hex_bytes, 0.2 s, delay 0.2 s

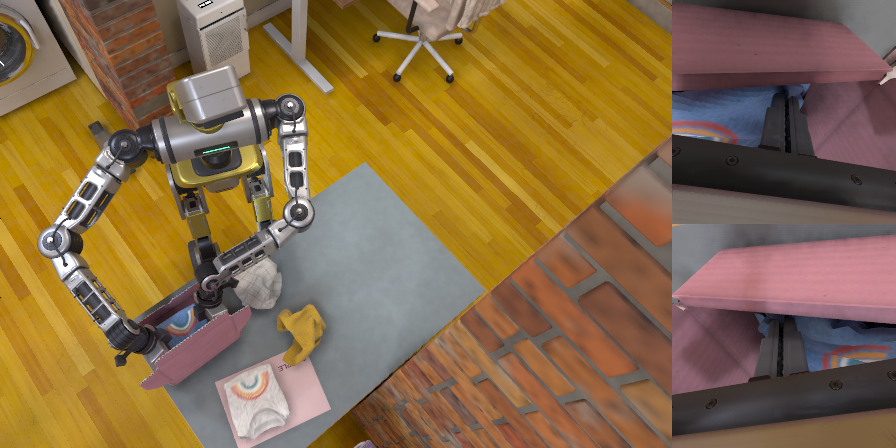R -315 1505 281, 49 87 -7, -59 39 71, 2. L -227 1505 347, -1 87 -49, 59 -39 -70, 2. Base. Camera 1546, 8 90 42, 100 -8 0

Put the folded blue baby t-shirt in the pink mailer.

8097F58128377E97F8D7A80C81C8167C9813819D79800800800
